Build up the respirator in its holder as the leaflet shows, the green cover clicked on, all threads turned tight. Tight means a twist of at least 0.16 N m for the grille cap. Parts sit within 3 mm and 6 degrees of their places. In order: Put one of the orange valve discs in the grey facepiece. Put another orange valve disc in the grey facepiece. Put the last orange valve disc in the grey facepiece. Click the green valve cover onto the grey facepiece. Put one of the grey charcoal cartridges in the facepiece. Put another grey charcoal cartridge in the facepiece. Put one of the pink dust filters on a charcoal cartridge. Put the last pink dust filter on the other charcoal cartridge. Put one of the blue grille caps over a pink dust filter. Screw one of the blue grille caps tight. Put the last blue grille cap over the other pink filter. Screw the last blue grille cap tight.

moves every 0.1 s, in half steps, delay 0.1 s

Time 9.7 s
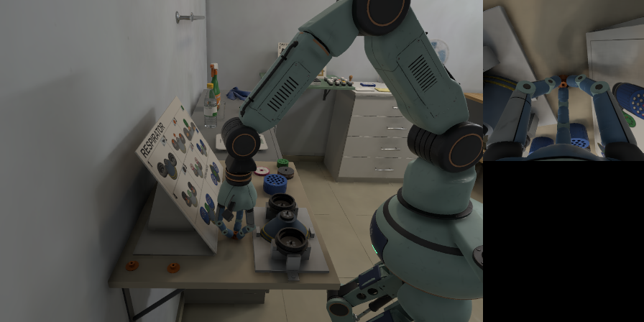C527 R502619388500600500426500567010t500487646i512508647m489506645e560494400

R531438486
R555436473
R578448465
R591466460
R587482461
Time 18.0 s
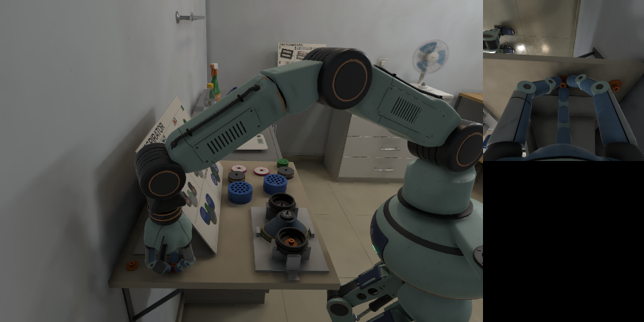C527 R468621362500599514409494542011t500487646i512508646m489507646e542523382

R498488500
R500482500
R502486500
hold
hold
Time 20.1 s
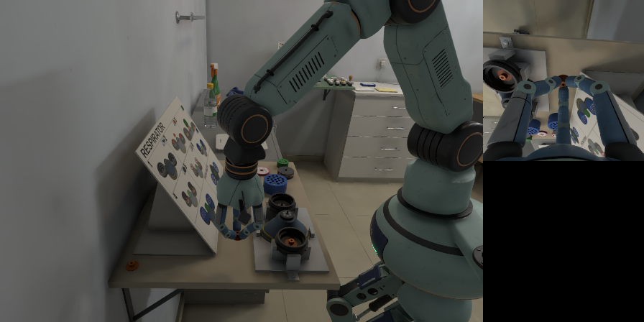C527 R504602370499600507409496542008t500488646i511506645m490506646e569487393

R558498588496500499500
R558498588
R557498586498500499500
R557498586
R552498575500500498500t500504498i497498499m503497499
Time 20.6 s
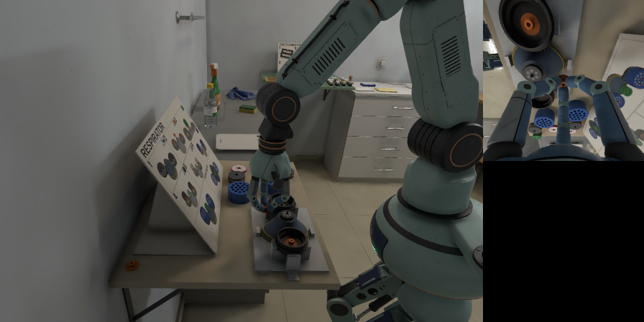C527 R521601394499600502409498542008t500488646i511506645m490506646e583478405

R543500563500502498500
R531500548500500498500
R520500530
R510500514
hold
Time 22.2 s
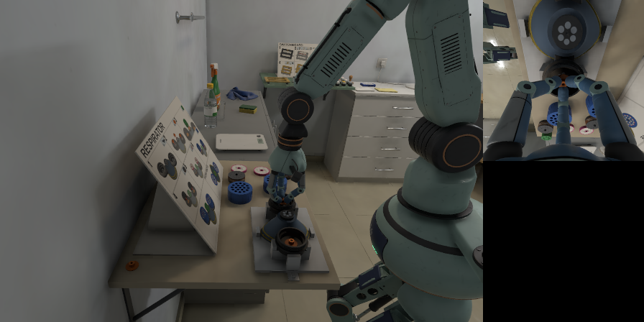C527 R532608408500600500409500542008t500488646i511506646m490506646e586476409

hold
hold
hold
hold
R500500498
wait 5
Rt500502499i498499499m501498499
Rt500501500i499500500m501500500
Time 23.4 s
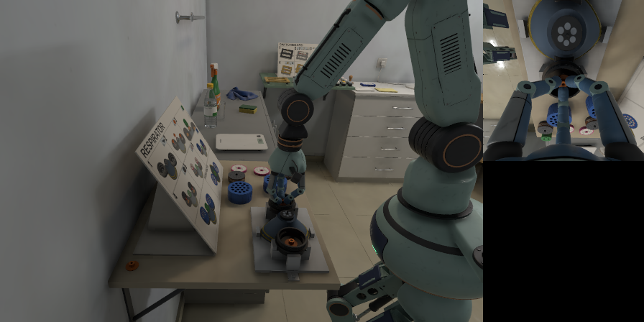C527 R532608408500600500409500542008t500488646i511506646m490506646e586477409

Rt500498500i502501500m498501500
Rt500496500i504502500m497502500
hold
Ri502501500
Rt500499500i501501500m498501500
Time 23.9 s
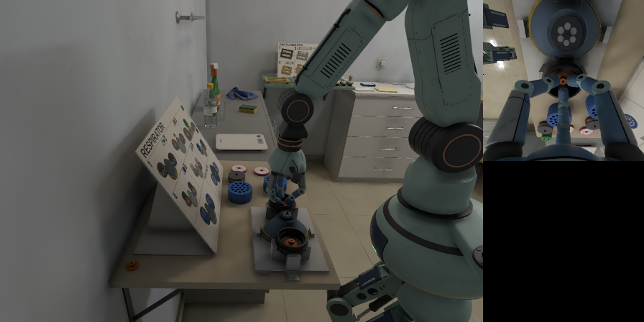C527 R532608408500600500409500542015t500484646i514508646m487507646e586477409

Rt500499500
Ri501501500
hold
Ri501500501m499501501
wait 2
R502482500
R499464496i499500500m501500500
R489450480500498502500t500504499i494497498m505497498
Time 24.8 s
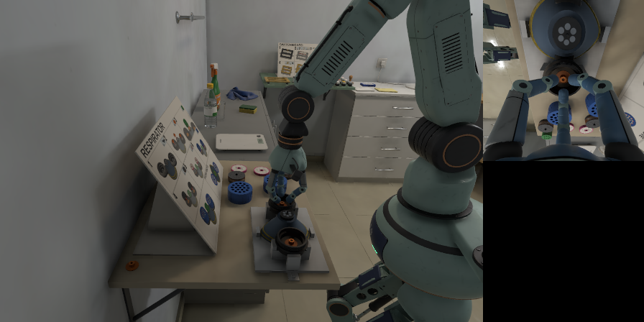C527 R532605408500600500409500542019t500483646i515509647m485509647e588476409

R473448459500494502500t500499500i499500500m501499500
R456466435502492501500t500501500
R446488417503490503500t500499501
R439502408503488503500
R439508406503488503500
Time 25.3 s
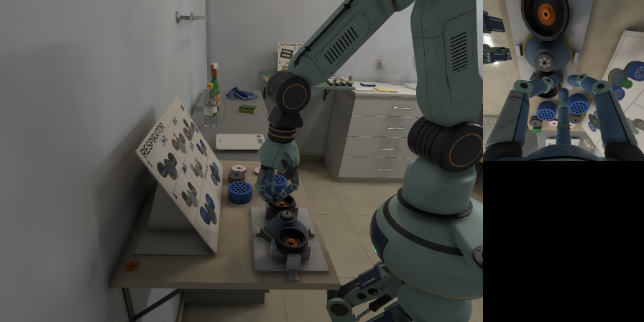C527 R520596390497600503406496535016t500483647i514508647m486508647e586477404

R441512408503488503500
R439514406503486505500
R439514408503486505500
R439514408501486506500
R434514412501486506500
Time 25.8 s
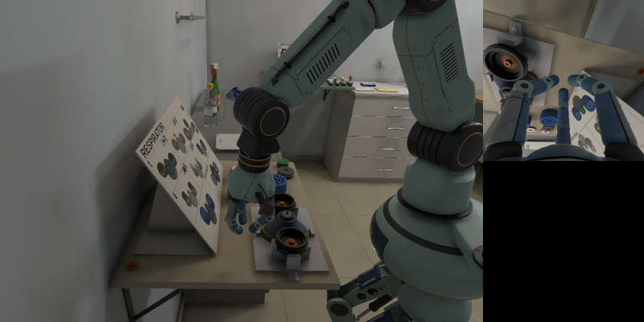C527 R505599367494600507403493524017t500483647i514508647m486508647e573484394

R430516419503486505500
R417518435503488505500
R406520456503488505500
R397524483504486507500
R395526508504486507500
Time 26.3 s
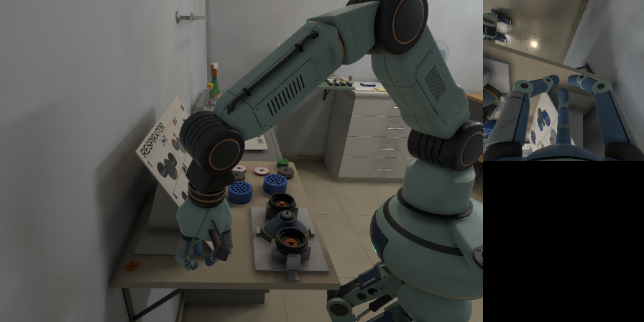C527 R479605350489599510401488510017t500483647i514508647m486508647e555504380

R398524528503488505500
R399522540503488505500
R410520542501490506500
R423518538501492506500
R443512529
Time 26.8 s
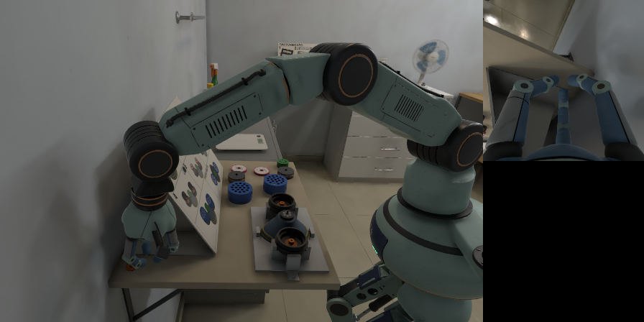C527 R456610357485598511401485500017t500483647i514508647m486508647e544521380

R463508518501496504500
R482504511
hold
hold
hold
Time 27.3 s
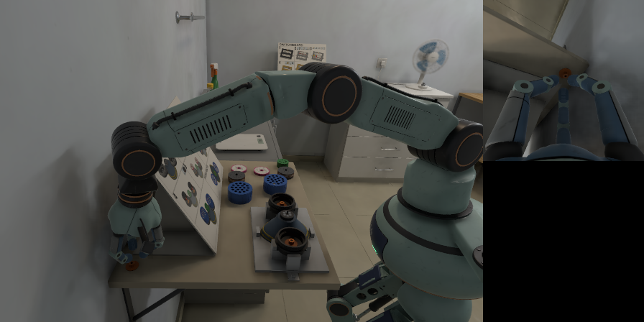C527 R449612361483598511401483498017t500483647i514508647m486508647e540530381

hold
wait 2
R492514502
R487528505
R487536507
R487534507
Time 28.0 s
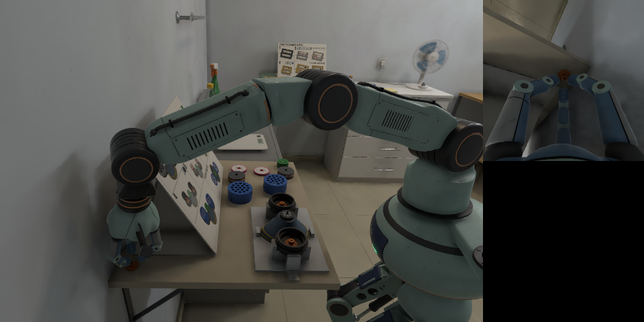C527 R447616362483598511401483498017t500483647i514508647m486508647e538533381

R491526506
R495518503500500498500
R498508500
R504504499500500498500
R508502498499500494500
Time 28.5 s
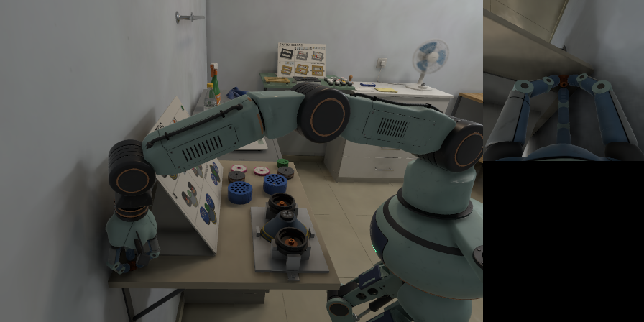C527 R446621363484598511401484498016t500484647i514508647m486508647e536539382

R513502495498500490500
R517502494497500488500t500499500
R521502493497500488500
R523502492497500488500
R523502492495502489500
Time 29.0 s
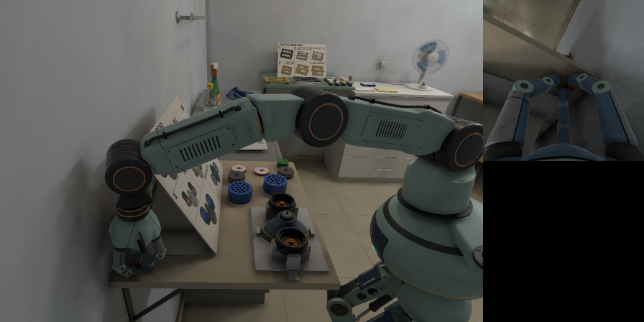C527 R450621361493599509400493498016t500484646i514508647m486508647e536541381

R517500496496502493500
R512500497497500495500
hold
R502500500
hold
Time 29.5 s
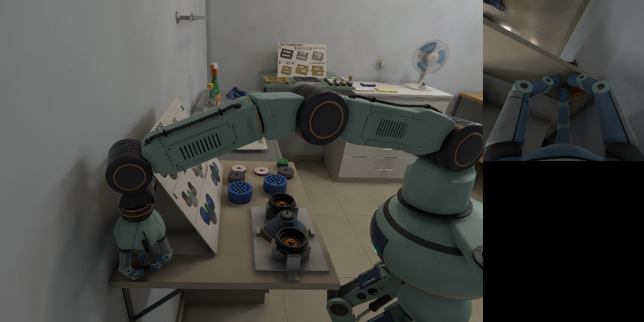C527 R454621360498600506400499499016t500484646i514508647m486508647e536541382

hold
hold
R496492501501500504500
R490482502502500508500
R482480503503500512500
R476486504504500515500
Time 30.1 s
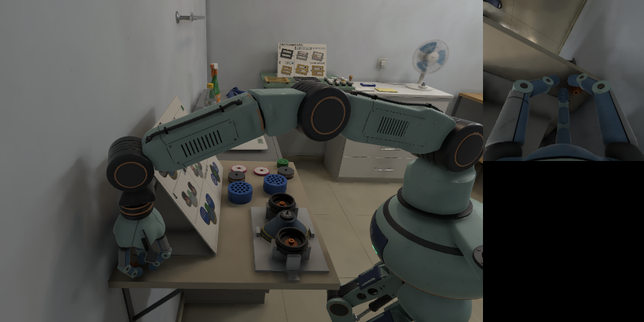C527 R453619360496600506400496499017t500484646i514508647m486508647e537538382

R472494505504500515500
R475502506503500512500
R481510505
R488516503
R494518501500500502500
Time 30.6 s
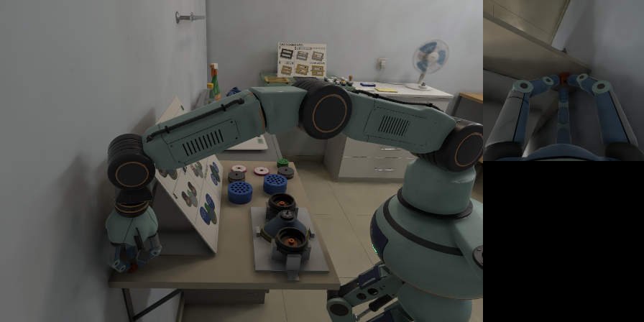C527 R446619361485598509401485498017t500484646i514508647m486508647e536540382

R498514500
R500506500
hold
Rt500504501i496497500m504497500
hold
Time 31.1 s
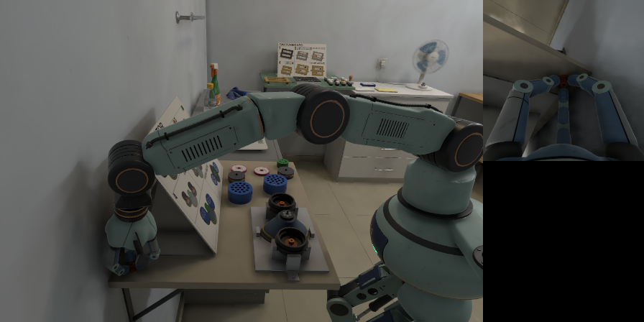C527 R446621362484598510401485498016t500484646i514508647m486508647e536540381

Rt500504501i495497500m505497500
Rt500501500i495497500m501500500
Rt500503499i496498498m504498498
Rt500505497i494496496m507496496
Ri495497496
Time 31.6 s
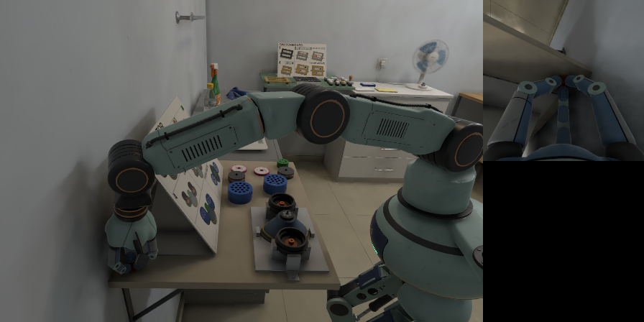C527 R446621362484598509401484498009t500488647i510506647m489506647e536540381

R502504500500500498500
R506502499499500494500
R514504497498500490500
R519504495497500488500
R523504494498500486500
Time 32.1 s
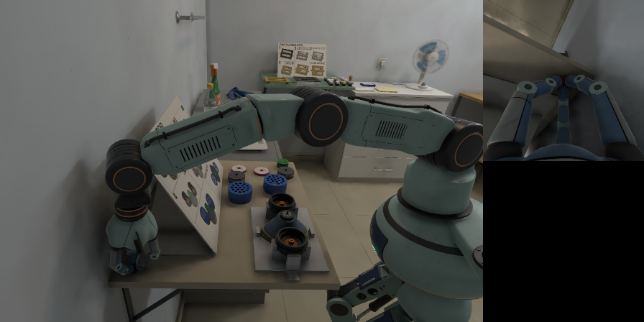C527 R448621361489599508401489499008t500488646i510506646m489506647e536541382

R525504494498500486500
R524506496497500488500
R520506497
R512508499499500496500
R504510499
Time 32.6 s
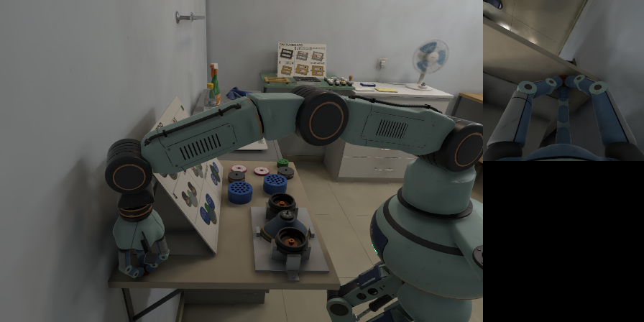C527 R454621360497600506400498499008t500489646i510506646m489506647e536541382

hold
hold
hold
R502508500t500502499i498498499m503498498
R501506498t500499500i500499500m501500500
Rt500497500i502501500m498501500
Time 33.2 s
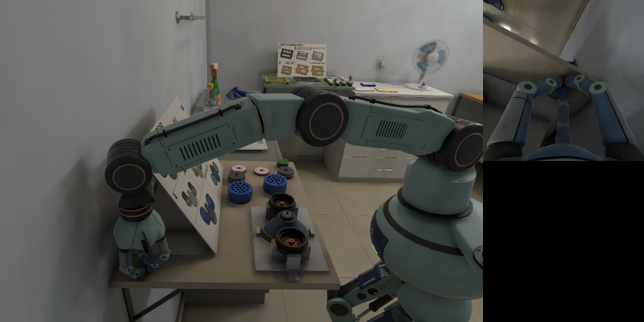C527 R454621360498600506400498499008t500489646i510506646m489506647e536541382

R500506500t500497500i503502500m497502500
R500508500
R500508500m498501500
Ri503502501m498501501
Rt500503501i504502502m503499501
Ri503502502
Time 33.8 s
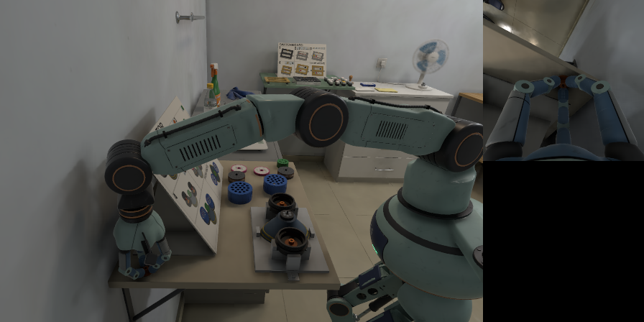C527 R454622359498600506400498499012t500486646i511506645m487507646e536542381

R500508500t500504501i503502502m504499501
Rt500501499i499500500m501499499
R500510500t500504498i495498498m505497497
Ri495497498
Rt500505498
